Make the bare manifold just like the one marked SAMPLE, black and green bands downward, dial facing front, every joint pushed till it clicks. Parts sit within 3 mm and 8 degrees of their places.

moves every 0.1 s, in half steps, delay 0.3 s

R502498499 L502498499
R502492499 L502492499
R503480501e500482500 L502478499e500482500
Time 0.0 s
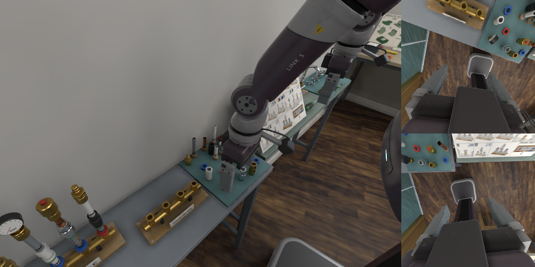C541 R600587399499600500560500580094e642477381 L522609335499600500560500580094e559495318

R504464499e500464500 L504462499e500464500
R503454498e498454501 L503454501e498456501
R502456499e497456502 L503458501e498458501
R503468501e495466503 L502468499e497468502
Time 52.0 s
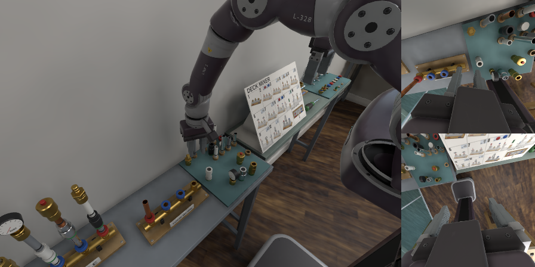C541 R591577410499600500572500569094e630467385 L497631377499600500595501532030e525514352

L558544574502524499500
L544546557502518499500
L527542535502512499500
L513530516
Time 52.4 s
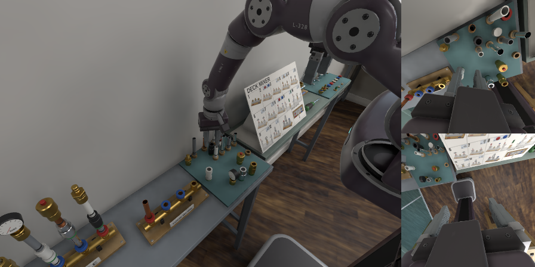C541 R591577410499600500572500569094e630467385 L510638395499600500599501514030e534521364

L505514504
hold
hold
hold
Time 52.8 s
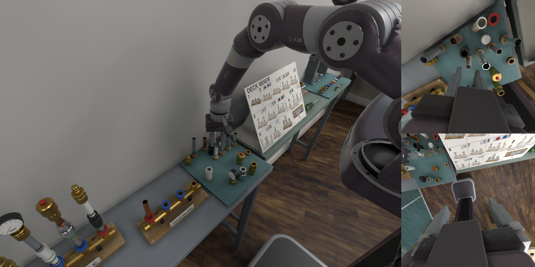C541 R591577410499600500572500569094e630467385 L515646402500600500600501507030e538530370

hold
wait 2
L501500497
hold
hold
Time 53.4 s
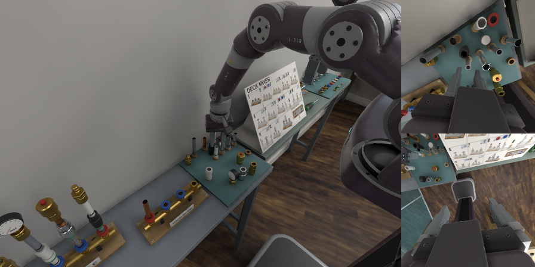C541 R591577410499600500572500569094e630467385 L515646402500600500600500507030e538530370

hold
L501514497
L501532497
L501544497
L499542498
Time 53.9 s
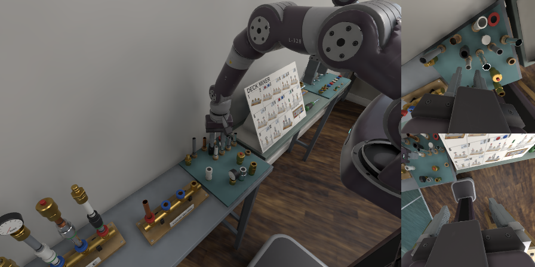C541 R591577410499600500572500569094e630467385 L515646402500600500600500507030e538530370

L501534497
L502522499
L502510499
L502502499
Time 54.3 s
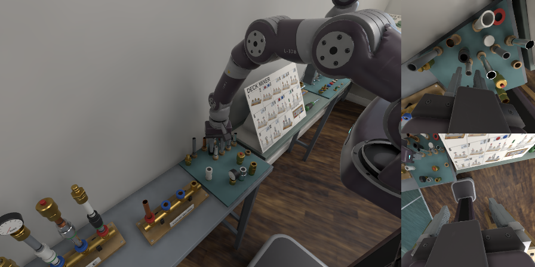C541 R591577410499600500572500569094e630467385 L515654401500600500600500507030e537538371

hold
L502498499500500500470
hold
hold
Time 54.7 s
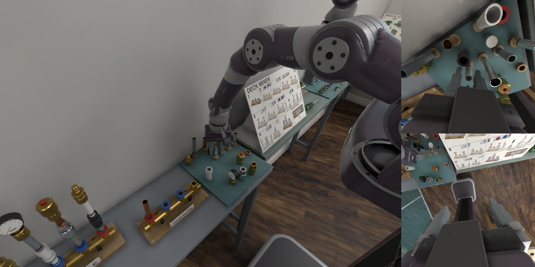C541 R591577410499600500572500569094e630467385 L515657401500600500600500507030e537541371

hold
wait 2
L501474497
L497448492500498500500
L483430470500490500500
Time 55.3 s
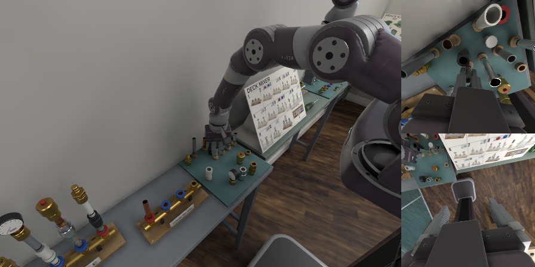C541 R591577410499600500572500569094e630467385 L515657402500600500600500507014e537541371

L468426447500480500500
L455434427500474500500
L447450415500472500500
L442462409497472499500
